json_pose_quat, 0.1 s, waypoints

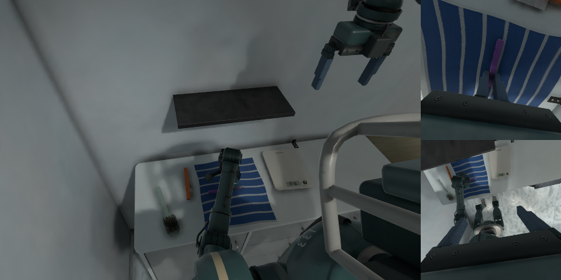R 396 -130 591, 0 0 -100, 0 -100 0, 110. L 497 56 29, 0 0 -100, 100 -2 0, 11. Base. Camera 18 263 864, 66 -18 -73, -21 -98 4
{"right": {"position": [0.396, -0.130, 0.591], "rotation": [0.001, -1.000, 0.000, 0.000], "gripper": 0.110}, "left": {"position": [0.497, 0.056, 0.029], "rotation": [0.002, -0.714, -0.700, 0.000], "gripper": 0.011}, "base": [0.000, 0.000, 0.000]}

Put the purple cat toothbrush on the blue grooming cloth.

{"left": {"position": [0.496, 0.056, 0.014], "rotation": [0.003, -0.715, -0.699, -0.002], "gripper": 0.021}}
